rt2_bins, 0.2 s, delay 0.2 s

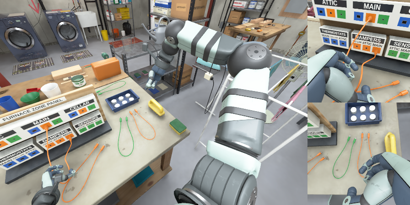R 464 -334 347, -20 79 -58, 58 -38 -72, 20, tips 13 17 91, 14 62 92, 5 37 62, -8 34 55. L 490 59 148, 38 -68 -63, -86 -50 3, 22, tips 13 -15 91, 14 -63 91, 5 -37 63, -8 -34 56. Base. Head -43 43. Camera 116 -57 686, 53 -50 -68, -68 -73 0

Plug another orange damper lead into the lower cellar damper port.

0 128 128 128 128 128 128 191 128 128 128 128 128 128 128 128 128 128 128 128 140 99 108 144 136 128 186 128 128 128 128 128 128 128 128 128 128 128 128 128 128 128 128 128
